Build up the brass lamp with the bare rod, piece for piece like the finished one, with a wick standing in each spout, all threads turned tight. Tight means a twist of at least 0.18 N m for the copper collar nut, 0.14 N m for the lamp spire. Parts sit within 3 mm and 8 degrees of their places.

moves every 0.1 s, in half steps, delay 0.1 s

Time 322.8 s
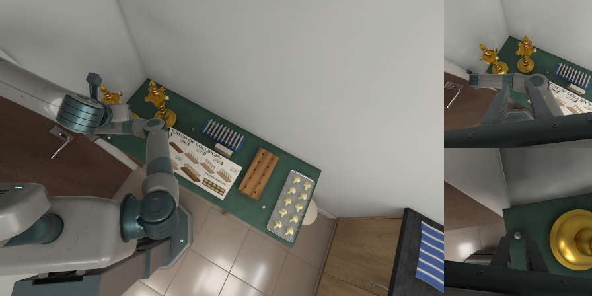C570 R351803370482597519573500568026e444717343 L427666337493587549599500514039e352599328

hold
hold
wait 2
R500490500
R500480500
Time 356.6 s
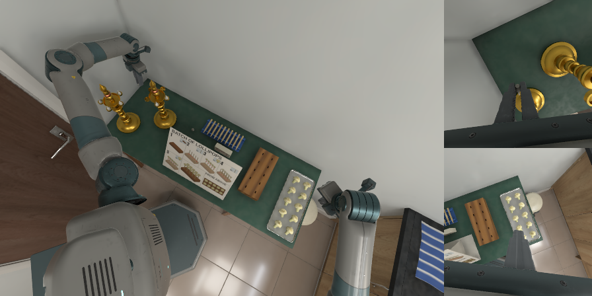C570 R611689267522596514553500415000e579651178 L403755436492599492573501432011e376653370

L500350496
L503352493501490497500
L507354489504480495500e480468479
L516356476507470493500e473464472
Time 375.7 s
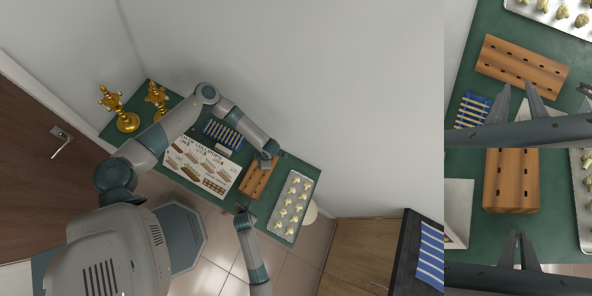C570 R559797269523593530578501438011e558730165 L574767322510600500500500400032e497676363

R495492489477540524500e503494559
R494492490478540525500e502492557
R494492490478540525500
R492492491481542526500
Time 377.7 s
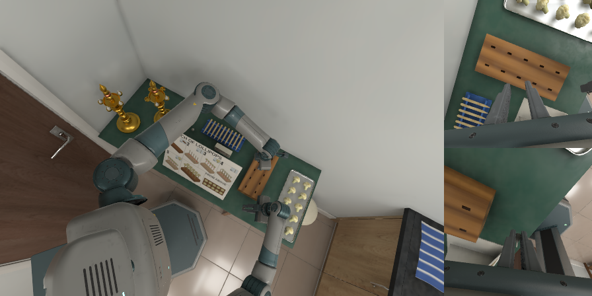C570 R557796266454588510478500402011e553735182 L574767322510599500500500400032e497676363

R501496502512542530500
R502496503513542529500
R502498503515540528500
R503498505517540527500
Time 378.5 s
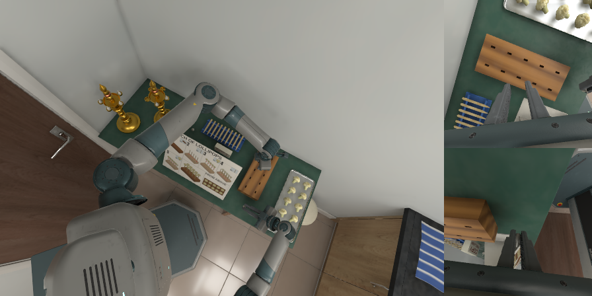C570 R557796268442567546439500421011e546743170 L574767322510599500500500400032e497676363

R501508506517530516500
R499512503511518510500
R498510501
hold
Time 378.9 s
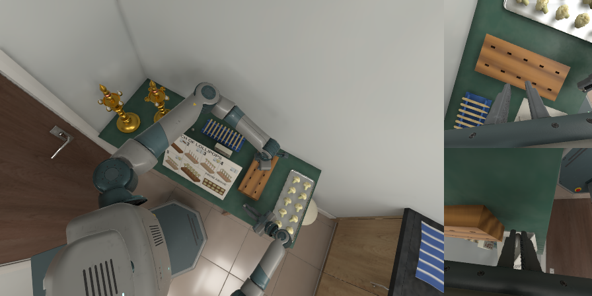C570 R558797269444558560427500431011e539749165 L574767322510599500500500400032e497676363

hold
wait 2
R499508498
R499518498
R499530498
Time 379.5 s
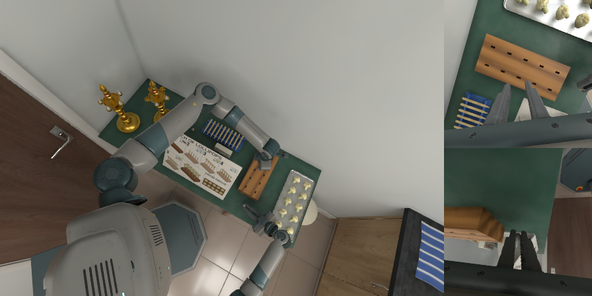C570 R558798269444557560427500432011e539749165 L574767322510600500500500400032e497676363

R497534499
R497530499
R499524498
R499516498
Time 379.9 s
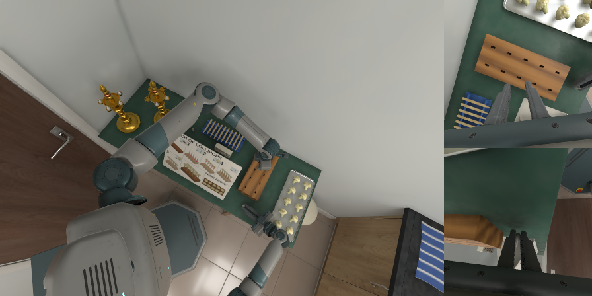C570 R558803269444557560427500432011e538750167 L574767322510600500500500400032e497676363

R499508498500500500515
hold
R499500498
hold
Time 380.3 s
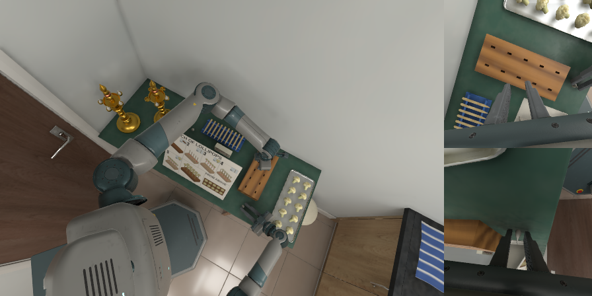C570 R558805269444557560427500432026e538750168 L574767322510600500500500400032e497676363

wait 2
R497492499 L497500488500498500494
R497484499 L499504472499498498500
R498472497 L511506442501494497500
R500460496 L529506414500492496500e552508454
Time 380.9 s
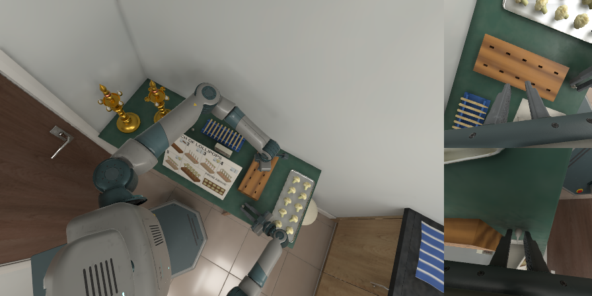C570 R558804269444557560427500432026e538750168 L574768320510599500501500400032e497677363

R501454490 L547506389500488493500
R504452479 L556504374500486493500
R510456452 L544504362501484490500
R515460421 L522504360501482490500e567518421
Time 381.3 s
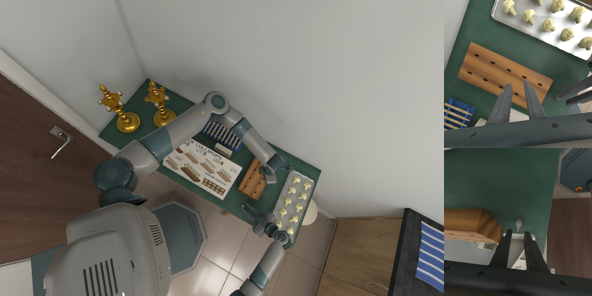C570 R558798268444557560427500432026e539750165 L581769304513599501507500400026e506678355

R523466392 L480506369501482490500e548516440
R525468377 L439506382501482490500e526512465
R526468371 L403508403501482490500
R525470377 L384514421501482490500
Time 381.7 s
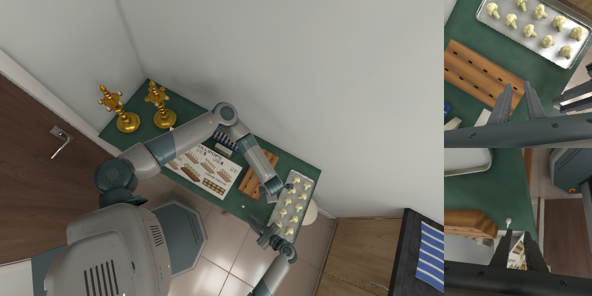C570 R562793252445557560427500432026e539748153 L579770284518598504517501401026e515681345

R521476400 L379532433501482490500
R514482428 L392554442502484492500
R505490459 L421582452500484493500e499574472
L453602466501488494500
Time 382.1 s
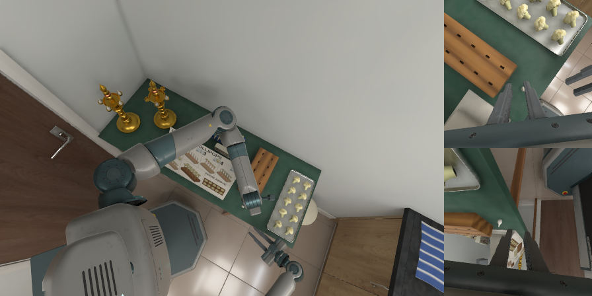C570 R565789237444557560427500432026e539745140 L562775273523597507526500403026e514686344

L479596480500490496500
R499498498 L489576490
L493544497
L496520500500500500500
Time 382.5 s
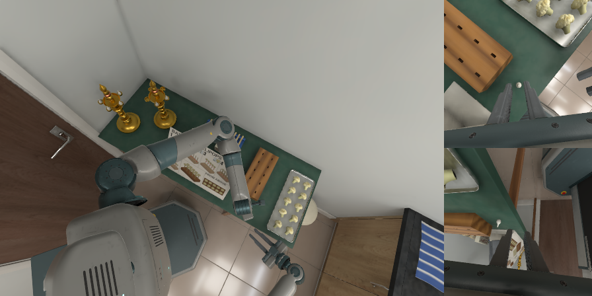C570 R566789235444557560427500432026e539745139 L558790269524597508531500405026e513698340

hold
hold
hold
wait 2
R497498502
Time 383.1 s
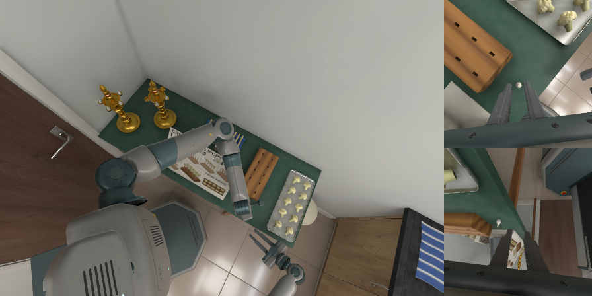C570 R566789235444557560427500432026e539745139 L558791269524597508531500405026e513700339

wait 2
L498508501
L498520501
L497538499
L497550499e497526488
L497548499
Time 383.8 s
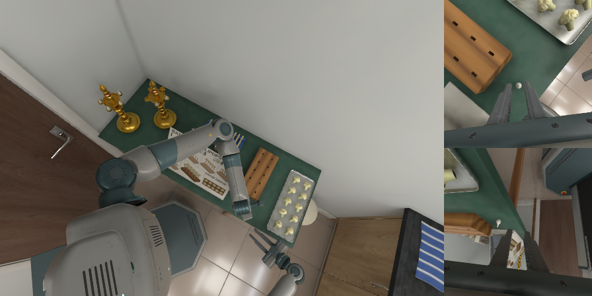C570 R566789235444557560427500432026e539745139 L558794270524597508531500405026e513701339

L498540501
L497526499
L496518500
L497510499
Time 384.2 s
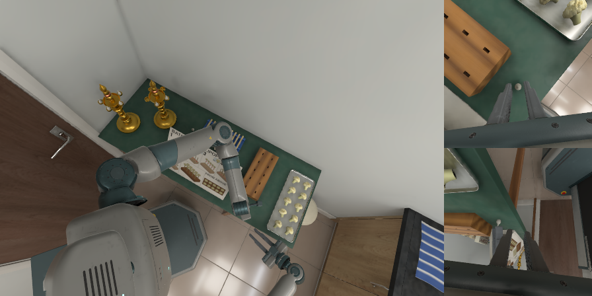C570 R566789235444557560427500432026e539745139 L558801269524597508531500405026e512705337

L498506501
hold
hold
hold
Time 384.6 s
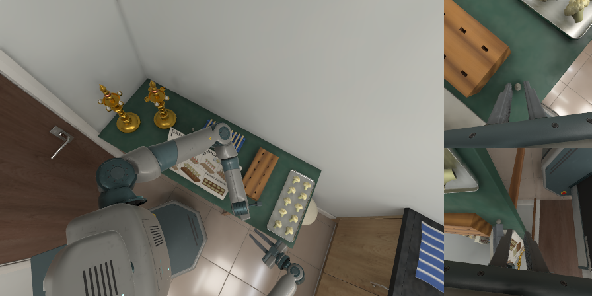C570 R566789235444557560427500432026e539745139 L558803269524597508531500405026e512706337

L498498501500500500474
hold
hold
hold
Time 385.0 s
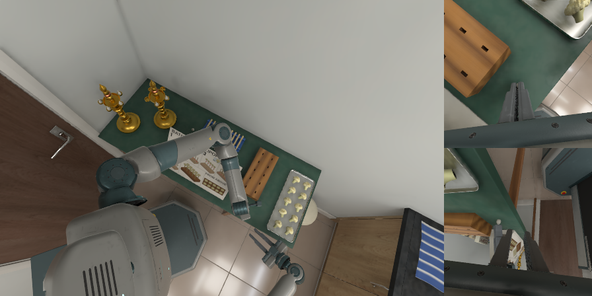C570 R566789235444557560427500432026e539745139 L558803270524597508531500405003e512706337

hold
hold
L497490499
L497480499
L497458499
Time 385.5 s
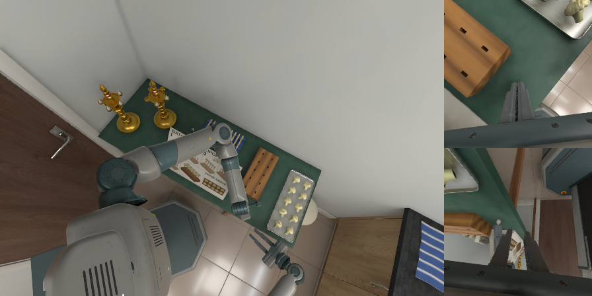C570 R566789235444557560427500432026e539745139 L558802269524597508531500405002e512706337

L497436502500502500500
L493414504500506500500e509444523
L491396508500510500500e507430531
L488380512500516500500e504416537
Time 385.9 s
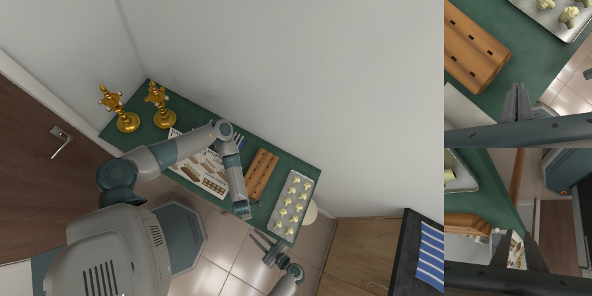C570 R566789235444557560427500432026e539745139 L558792270525597508529500404002e513701339

L486366516500518500500e500404542
L483356518500522500500
L480350521501522502500
L478350525501524502500
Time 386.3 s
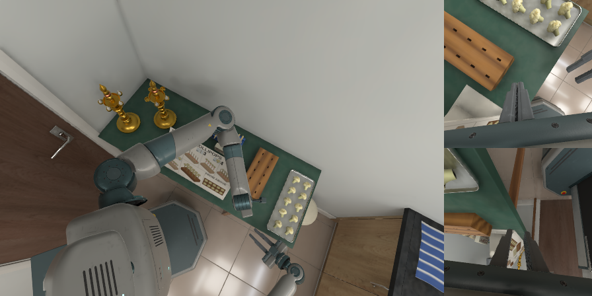C570 R566789235444557560427500432026e539745139 L556772272526596505520500402002e513687345

L475350532501526502500e472388550
L470356547501526502500
L465364561500526500500
L459380582500528500500
